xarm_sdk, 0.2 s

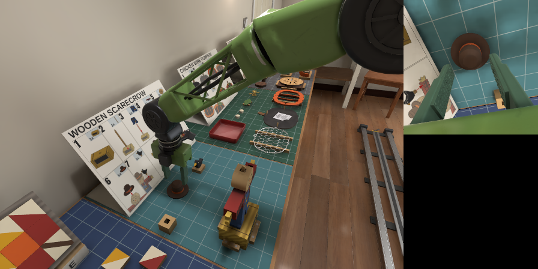R 1060 -85 53, 0 0 -100, -100 -1 0, 56. Camera 739 304 555, 40 -72 -56, -89 -46 -5
arm.set_servo_cartesian([1059.9, -85.1, 53.1, 179.9, 0.1, -89.7])
arm.set_gripper_position(456)

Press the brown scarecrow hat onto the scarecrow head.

arm.set_servo_cartesian([1060.1, -84.9, 51.5, 180.1, 0.1, -89.7])
